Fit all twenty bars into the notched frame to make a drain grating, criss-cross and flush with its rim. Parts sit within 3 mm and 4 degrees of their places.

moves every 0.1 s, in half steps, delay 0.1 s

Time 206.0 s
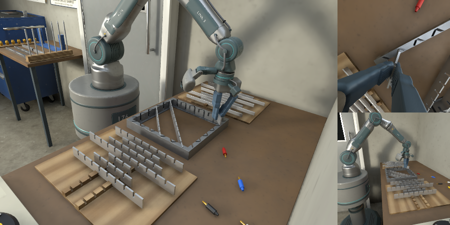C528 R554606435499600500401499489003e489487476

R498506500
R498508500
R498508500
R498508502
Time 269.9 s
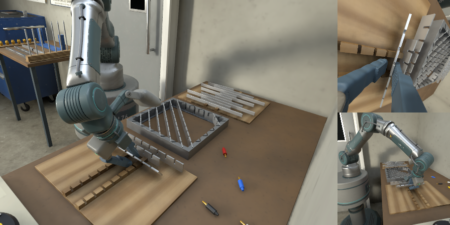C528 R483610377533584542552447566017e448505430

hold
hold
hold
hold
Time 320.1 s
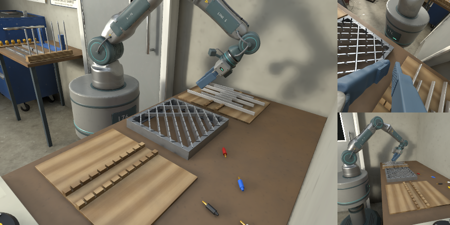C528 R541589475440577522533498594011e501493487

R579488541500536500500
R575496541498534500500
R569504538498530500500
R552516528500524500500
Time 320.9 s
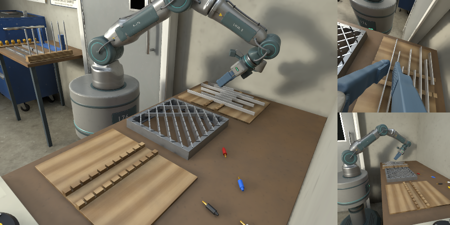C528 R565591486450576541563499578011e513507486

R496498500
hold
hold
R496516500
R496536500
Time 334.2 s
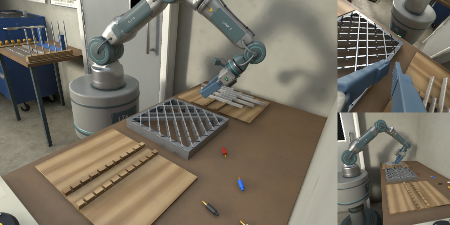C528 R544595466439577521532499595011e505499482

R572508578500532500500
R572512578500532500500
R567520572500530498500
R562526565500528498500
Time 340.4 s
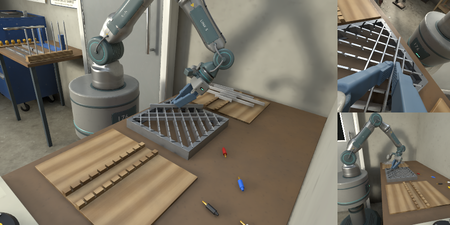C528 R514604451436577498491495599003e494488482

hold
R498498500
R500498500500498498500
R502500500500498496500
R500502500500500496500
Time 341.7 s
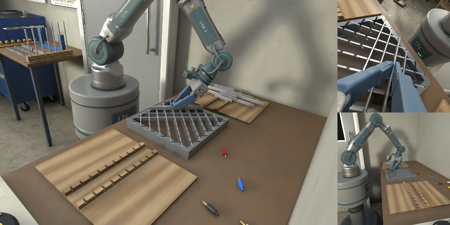C528 R513606451437578497490495599003e494489482

R500504502
R498502500
hold
hold
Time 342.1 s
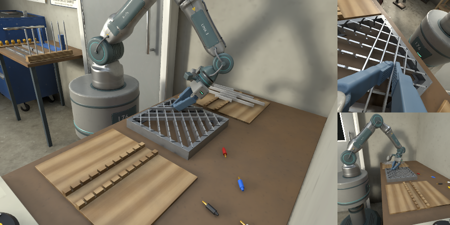C528 R514607451435576498490495599003e496490481

hold
R498498500500500500510
R498498500500500500505
hold
hold
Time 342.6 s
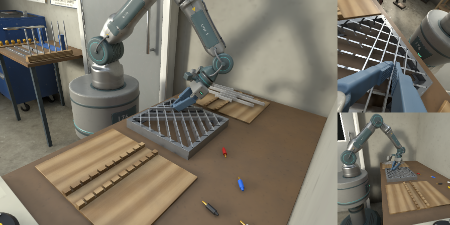C528 R514607451435576498490495599011e496490481

hold
hold
R498494502
R497490504
R497476504
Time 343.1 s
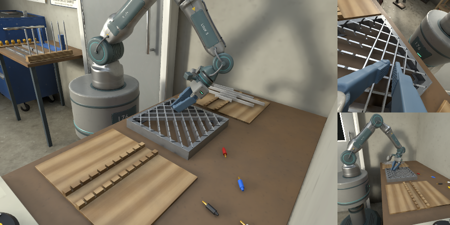C528 R513607452435576498490495599011e495490482

R501464506
R518460516500508500500
R536462530498516500500
R558468543498522500500
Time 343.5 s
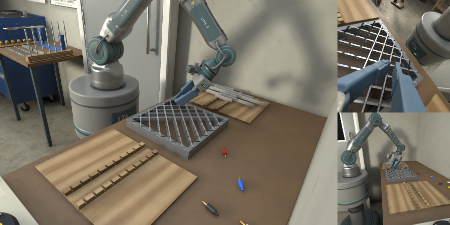C528 R516600454435576500494495600011e494488483

R571474558498528500500
R578484563500530500500
R578490563500532500500
R578494563500532500500
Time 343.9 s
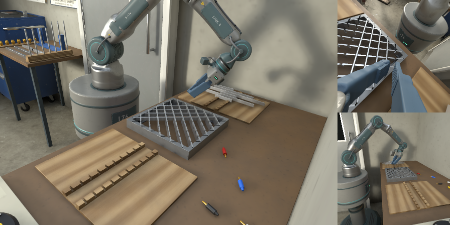C528 R532596466437576512514497599011e499491486

R580496563498532500500
R580500565498532500500
R580504565500532500500
R580508563500532500500
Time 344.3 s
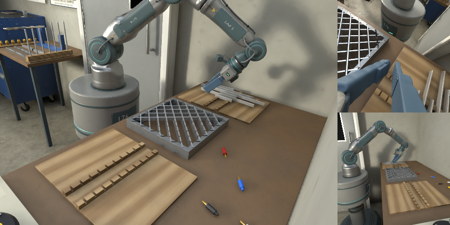C528 R550595480440576525537498593011e508500488

R580512561500532498500
R576520559500532498500
R567526554500528500500
R547532539500520500500
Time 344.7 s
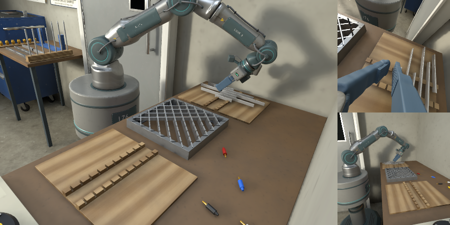C528 R567599492447576537557499582011e516510489

R527534521500512498500
R509520507500506498500
R500506502
R498498500
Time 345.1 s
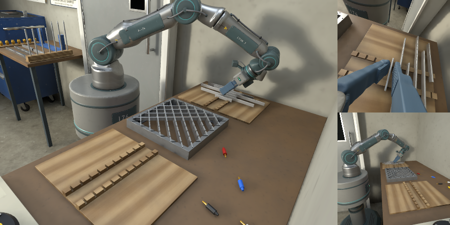C528 R573604496450576541563499578011e521517490

hold
R498498500
R496504500
R496510500
R496514500
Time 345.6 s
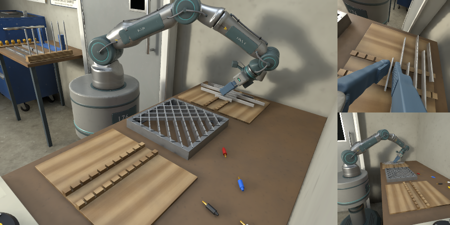C528 R573605496450576541563499578011e521517490

R498516498
R498516498
R496516498
R494512499
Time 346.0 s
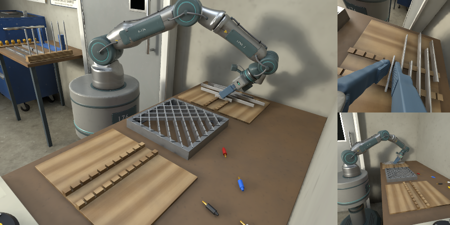C528 R573609496450576541563499578011e522519490

R494506497
hold
hold
hold
hold
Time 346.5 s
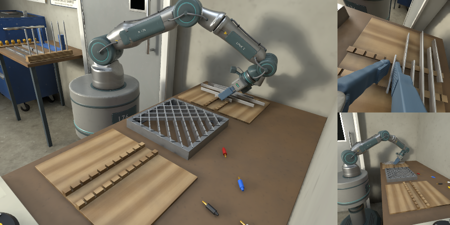C528 R572611496450576541563499578011e522519489

hold
hold
R496496500
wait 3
R498498500500500498489
hold
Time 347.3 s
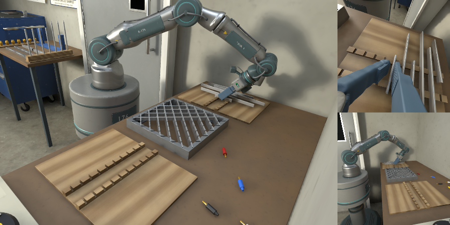C528 R572611496450576541563499578011e522519489

hold
hold
R496486498
R496466498
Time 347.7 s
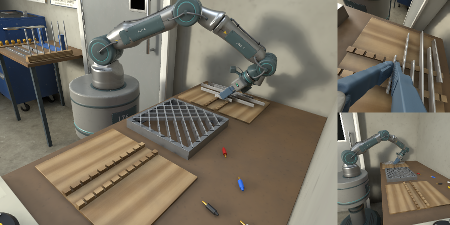C528 R572611496451577541563499578002e522518490

R489450495500498500500
R474444489500492500500
R449450478500482500500
R421460465502472500500
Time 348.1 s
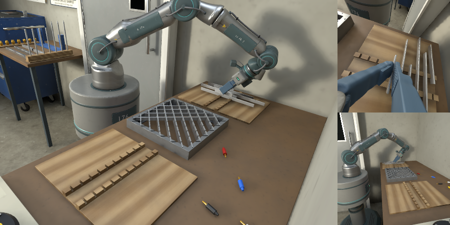C528 R570602495450577540561499579002e518513490

R404470455502466502500
R397478450502462502500
R395484450502460502500
R395490450500462500500
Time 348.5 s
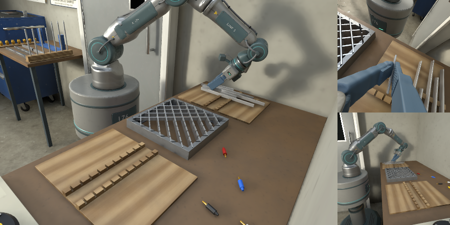C528 R552596486442577528541497591002e509500490

R395494450500462500500
R395500450502462502500
R397508450502462502500
R399516452500462502500
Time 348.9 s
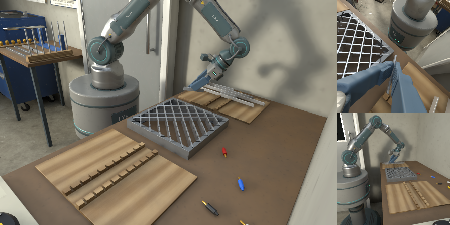C528 R530596476437576512514496599002e498489491

R417524460500468500500
R445534474500478500500
R472530485
R489514495500496502500
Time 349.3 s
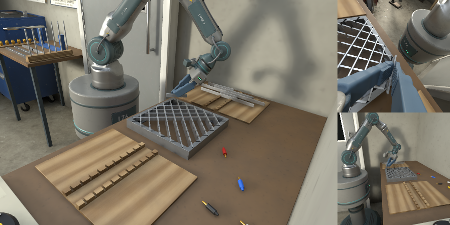C528 R512602468435576498491495599002e492485490

R496502498500498500500
R498498500
hold
R498500500
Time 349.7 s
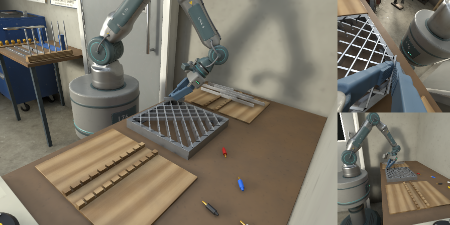C528 R511603467435576497490495599002e493485490

R500504500500502498500
R500508500
R498506500
R498504500
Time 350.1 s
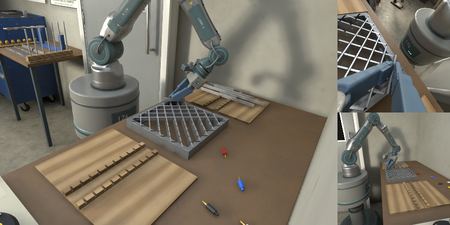C528 R512605467435576498491495599002e493485490

R498504500
R498506500
R496506500
R496504500
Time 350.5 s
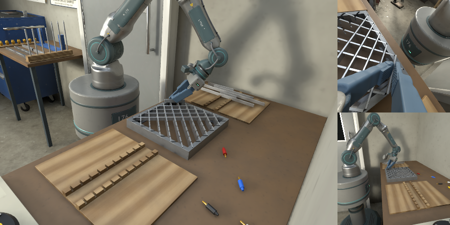C528 R512606467435576498491495599002e494486490

hold
hold
hold
R498498500500500500510
R498498500500500500505
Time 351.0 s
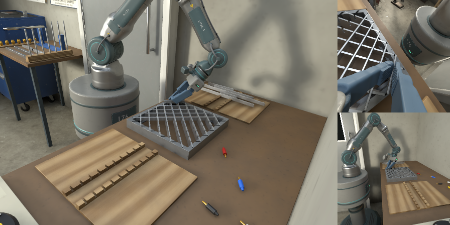C528 R512607467435576498491495599002e494487490

hold
hold
hold
hold
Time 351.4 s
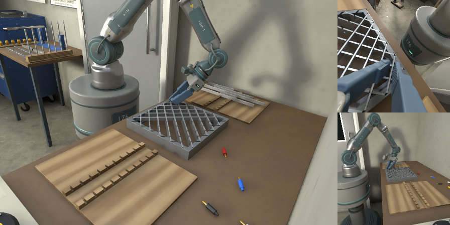C528 R512607467435576498491495599011e495487490

hold
R496494502
R497488504
R499474506
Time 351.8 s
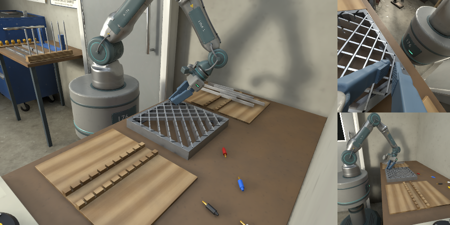C528 R512607467435576498491495599011e494486490

R503462506500494498500
R516460516500480498500
R530466529500464500500
R543472539498452502500
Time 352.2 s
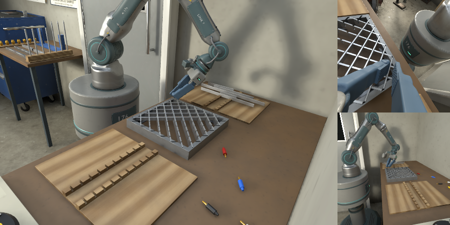C528 R513600469436577493484495599011e491483493

R550478544498446500500
R552484546500444500500
R552488546500444500500
R554490546500444500500
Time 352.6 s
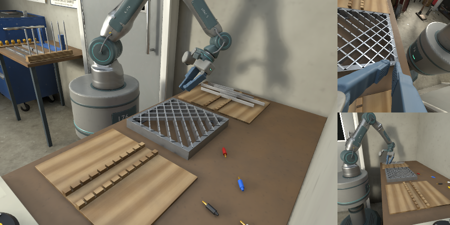C528 R524596478443576469448496585011e492482505

R554492548500444500500
R554494548500444498500
R554494548500444498500
R556494548500444498500
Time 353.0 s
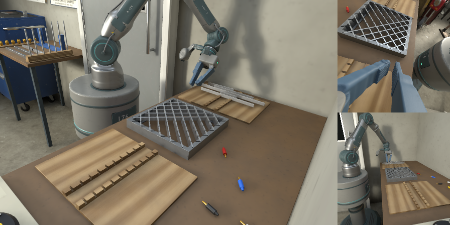C528 R536594489461576448418496557011e491482516

R556496550500444498500
R556498550500444498500
R555500552500444498500
R555500552500444498500
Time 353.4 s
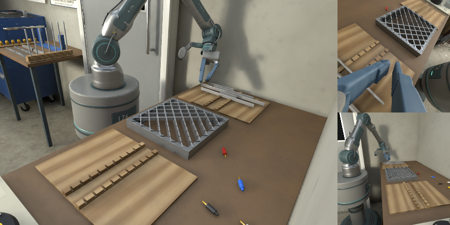C528 R551594501490576435401497513011e489481526

R555500552500442498500
R557502552500442498500
R557504554500444498500
R555508556500444500500
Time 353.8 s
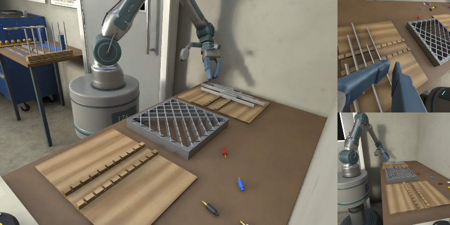C528 R562595510515575436403498475011e487481529

R555510556502444500500
R553514556502444498500
R551518552502448498500
R537526540502460498500
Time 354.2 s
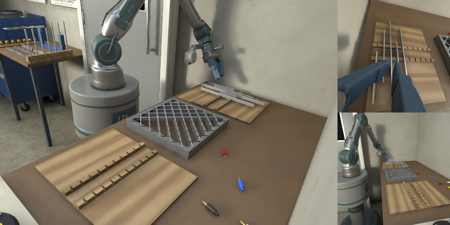C528 R574597522540575447422498438011e487481532

R523530525502474498500
R509520511502486498500
hold
R496496498500500500500
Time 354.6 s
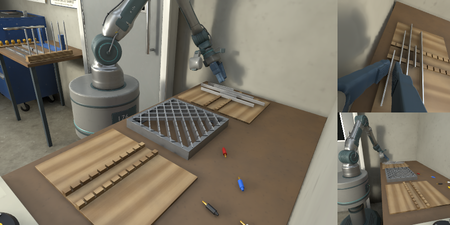C528 R581603529551575458437499422011e489483533

hold
hold
hold
hold
R500496498
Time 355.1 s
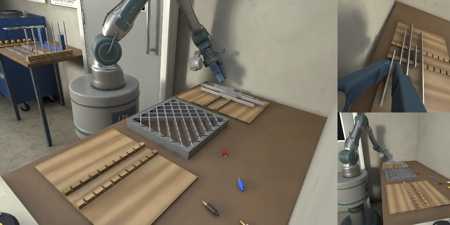C528 R580603529551575458437499422011e489483533

hold
hold
hold
R496510500500500498500
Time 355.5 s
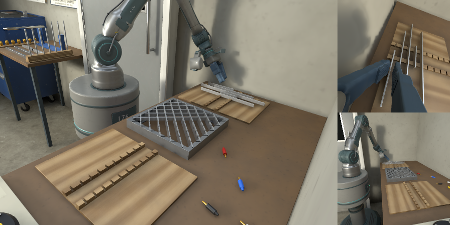C528 R581603529551575458437499422011e489483533

R496522500500500496500
R498524500
R498518500
R498514500
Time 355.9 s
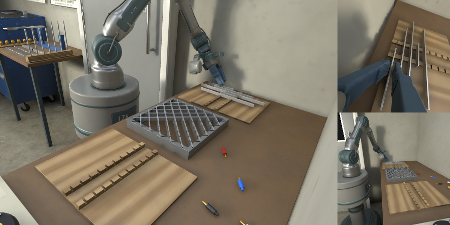C528 R581608529552574457437500422011e492486534

R498512500
R498510502
R498508502
hold
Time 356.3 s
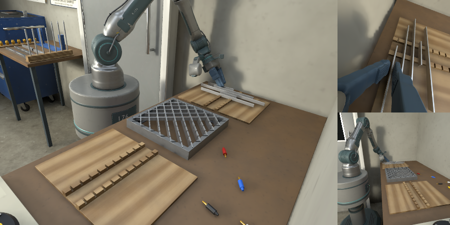C528 R581611529552574457437499422011e494487535

hold
hold
R500496502
hold
hold
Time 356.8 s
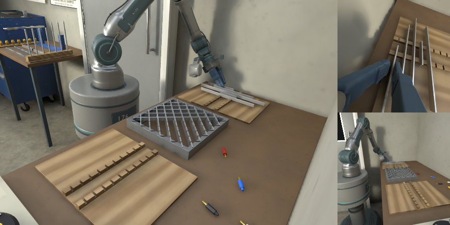C528 R581611529552574457437500422011e494487535

hold
R498498500500500500489
hold
hold
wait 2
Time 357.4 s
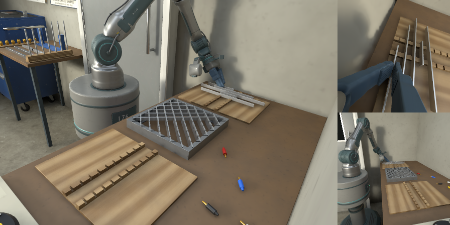C528 R581611529552574457437499422003e494488535

hold
R498486500
R498466500
R493452491500504498500
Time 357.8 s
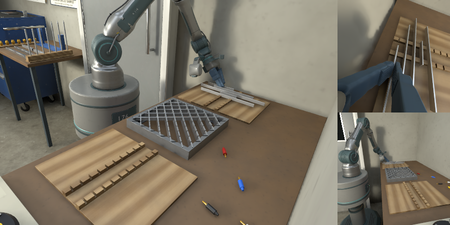C528 R581610529551574457437499423002e494487535

R484452472500514500500
R473458447500526500500
R462466420500540500500
R452474401500550500500
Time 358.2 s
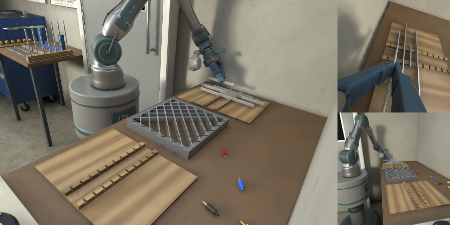C528 R578601523547574453429500429002e489482532

R449480395500554502500
R447484396498556502500
R447488394498556502500
R447490394498554502500
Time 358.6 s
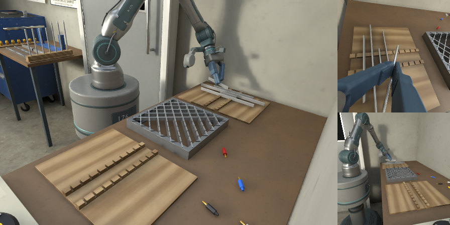C528 R567597499522575438406499465002e488480523

R445490396500554502500
R445490398500556502500
R447492398498556500500
R447494398498556500500
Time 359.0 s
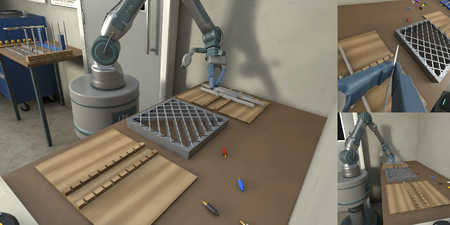C528 R557595480498576435400498500002e490481516

R445494398500554500500
R446496400500554502500
R448496402500554502500
R450498401500554500500
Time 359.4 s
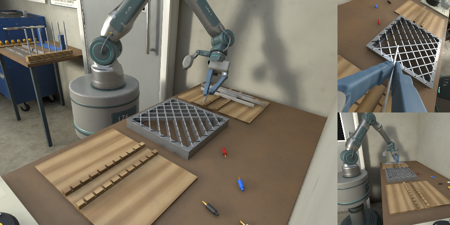C528 R546595458472576441409497540002e493483504

R448500402500554500500
R448500402500554500500
R450502403500552500500
R450504405500552500500
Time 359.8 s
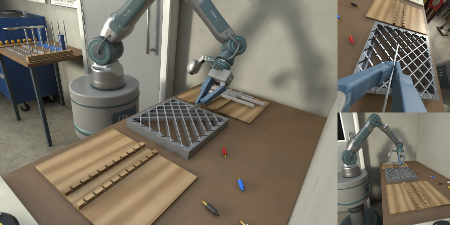C528 R535595437451576459432496574002e496488489

R450506405500554500500
R452510405498552500500
R453514407500550500500
R461520424500542500500
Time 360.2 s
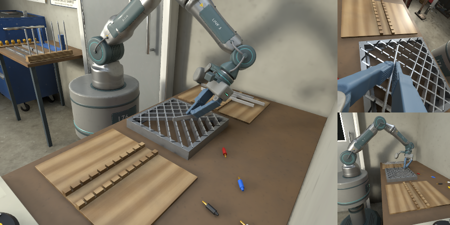C528 R525597416438577482467495594002e497497471

R471528447498530500500
R485524474498516500500
R495510491
hold
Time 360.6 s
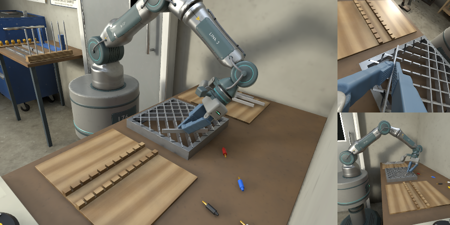C528 R519603404436576498491495599002e497506458

hold
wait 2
R498498502
R498498504
hold
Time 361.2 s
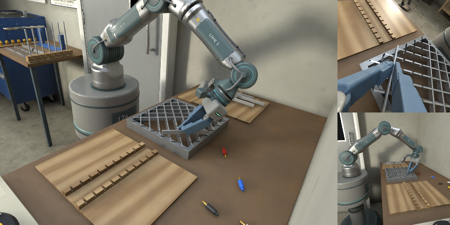C528 R519603403436577497490495599002e497506458

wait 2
R500498500500500498500
R502500500499500494500
R500502500501500494500
R498504500
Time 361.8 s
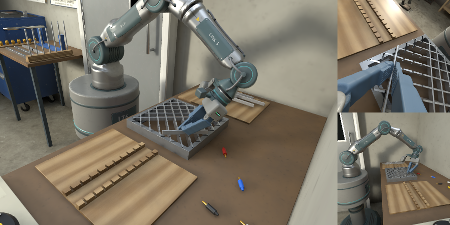C528 R519604404437578497490496599002e497505458

R500506500500500498500
R500506502
R496504502
R494502501
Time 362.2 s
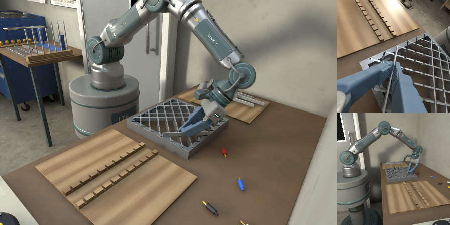C528 R519605403438579498490495599002e497506458

R494500501
R496500500498500504500
R498502500499500506500
R500504502
